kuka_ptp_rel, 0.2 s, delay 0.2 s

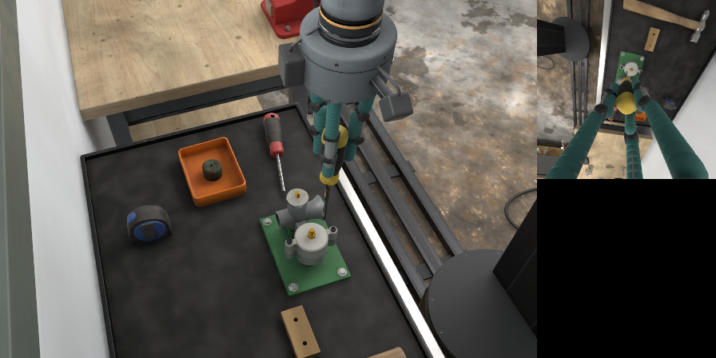R joints -31 37 38 71 -25 84 5, 632 32 1235, 1 -1 -100, 57 82 0, 31. Torso joints 990. Base. Camera 849 457 1775, -18 -60 -78, -95 32 -2

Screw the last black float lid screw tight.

PTP_REL {A1 2.21, A2 -3.25, A3 1.45, A4 -2.70, A5 -0.71, A6 1.25, A7 -23.98}
GRIP(0.3)
